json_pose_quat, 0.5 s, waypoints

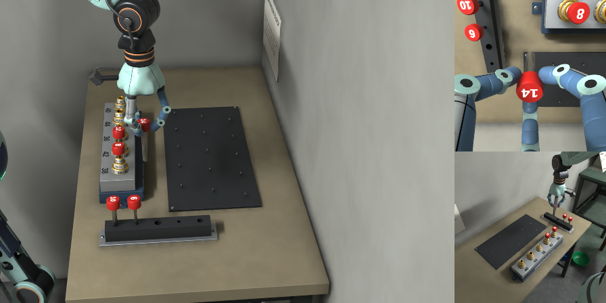R 466 -8 211, 0 -1 -100, 14 99 -1, 23, tips 0 -19 146, 16 9 146, -17 10 146. Base. Camera 1002 -1280 1028, -22 81 -54, 96 27 1
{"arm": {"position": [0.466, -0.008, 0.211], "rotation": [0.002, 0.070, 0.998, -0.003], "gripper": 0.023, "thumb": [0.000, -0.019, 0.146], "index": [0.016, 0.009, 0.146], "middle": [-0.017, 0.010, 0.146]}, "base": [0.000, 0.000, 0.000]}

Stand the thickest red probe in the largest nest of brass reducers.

{"arm": {"position": [0.362, 0.148, 0.224], "rotation": [-0.001, 0.070, 0.998, -0.001], "gripper": 0.008, "thumb": [0.000, -0.012, 0.143], "index": [0.006, 0.004, 0.142], "middle": [-0.008, 0.005, 0.141]}}
